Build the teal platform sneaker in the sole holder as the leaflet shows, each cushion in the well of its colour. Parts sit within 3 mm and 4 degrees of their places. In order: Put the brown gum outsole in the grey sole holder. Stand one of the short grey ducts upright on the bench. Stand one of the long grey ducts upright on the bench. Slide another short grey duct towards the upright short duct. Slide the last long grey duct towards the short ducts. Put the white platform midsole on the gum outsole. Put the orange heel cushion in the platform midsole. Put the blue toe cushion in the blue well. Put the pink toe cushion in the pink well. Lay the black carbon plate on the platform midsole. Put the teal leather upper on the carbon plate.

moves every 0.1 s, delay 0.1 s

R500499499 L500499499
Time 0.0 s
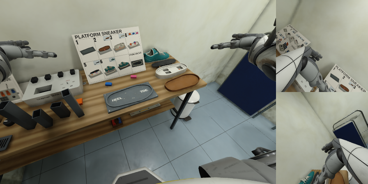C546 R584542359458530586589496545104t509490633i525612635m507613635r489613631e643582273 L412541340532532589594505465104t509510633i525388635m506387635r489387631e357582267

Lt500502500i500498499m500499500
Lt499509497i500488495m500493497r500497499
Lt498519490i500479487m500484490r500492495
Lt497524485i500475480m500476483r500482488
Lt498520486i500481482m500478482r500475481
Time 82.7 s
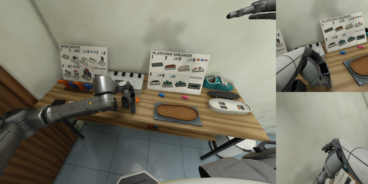C546 R584517359458530586589496545104t509490633i525612635m507613635r489613631e644558281 L488621356540591496492499400041t514480634i526422635m507421636r489453560e386593295

Li500499500m500499500
Lt500501500i500499500m500499500
Lt500503500i500497500m500497500
Lt499507500i500492500m500492500r500501503
Lt499507500i500491500m500492500r500503507
Lt499504500r500503507
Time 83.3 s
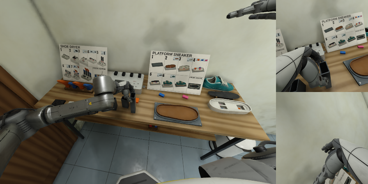C546 R584517359458530586589496545104t509490633i525612635m507613635r489613631e644558281 L488621356540591496492499400049t513483634i526418635m507417636r489453561e386593295

Lr500502507
hold
L499498499r500500503
L499492499
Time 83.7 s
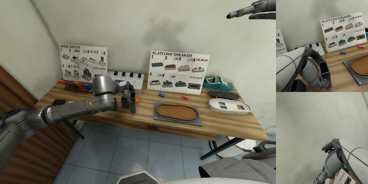C546 R584517359458530586589496545104t509490633i525612635m507613635r489613631e644558281 L488621356540591496492499400059t512487634i526412635m507411636r489456570e386593295

L500484498r500500501
L500477498
L500472498
L499465499
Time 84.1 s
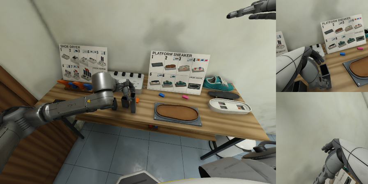C546 R584517359458530586589496545104t509490633i525612635m507613635r489613631e644558281 L488615356540591496492499400059t512487634i526412635m507411636r489456571e386590296

L499459499
L499459499e499470512
L500465499
L500473499
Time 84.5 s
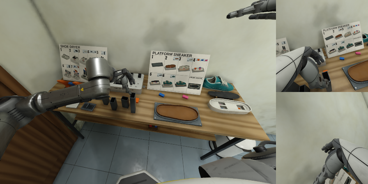C546 R584517359458530586589496545104t509490633i525612635m507613635r489613631e644558281 L488598356540591496493499400059t512487634i526412635m507411636r489456571e385577302

L500480498
L499489498
hold
hold
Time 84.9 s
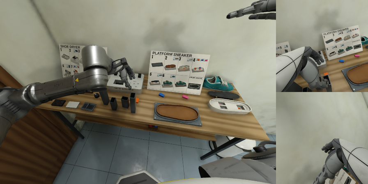C546 R584517359458530586589496545104t509490633i525612635m507613635r489613631e644558281 L488591355540591496492499400059t512487634i526412635m507411636r489456571e385573303

L499499499
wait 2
B499498500
B498493501
B495486502
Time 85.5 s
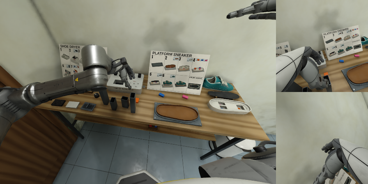C546 R584517359458530586589496545104t509490633i525612635m507613635r489613631e645558281 L488591355541591496492499400059t512487634i526412635m507411636r489456571e385573303

B492478502
B489471503
B487464504
L501499499 B484457505
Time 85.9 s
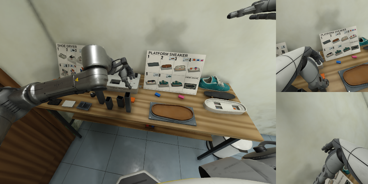C546 R585517359458530586589496545104t509490633i525612635m507613635r489613631e643558281 L488591355541591496492499400059t512487634i526412635m507411636r489456571e384573304

B482451506
B480447506
B479442506
B478438507
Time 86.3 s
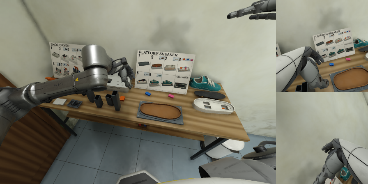C546 R585517359458530586589496545104t509490633i525612635m507613635r489613631e642558281 L488591355541591496492499400059t512487634i526412635m507411636r489456571e383573304

B477436508
B476435507
B475433507
B476433508
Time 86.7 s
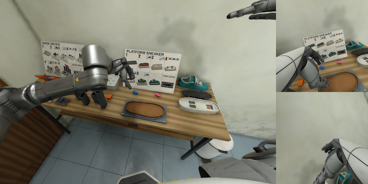C546 R584517359458530586589496545104t509490633i525612635m507613635r489613631e645558281 L488591356540591496492499400059t512487634i526412635m507411636r489456571e385573303

B476434508
B477436507
B478439507
B479443506
